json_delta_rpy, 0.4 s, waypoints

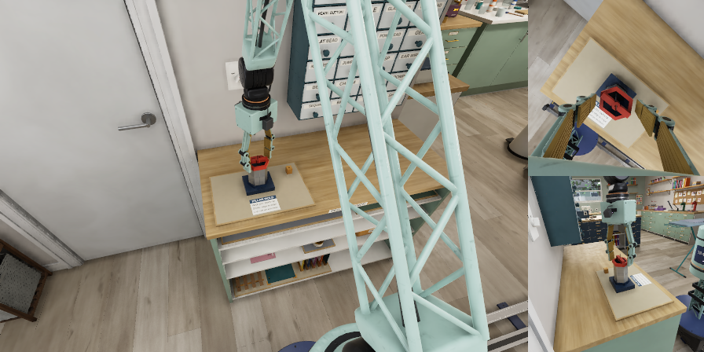R 744 39 155, 0 0 -100, 52 -85 0, 98. Camera 58 190 793, 67 -17 -72, -25 -97 0

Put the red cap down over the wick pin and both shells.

{"arm": {"position": {"x": -3.6, "y": 0.4, "z": 38.0}}}
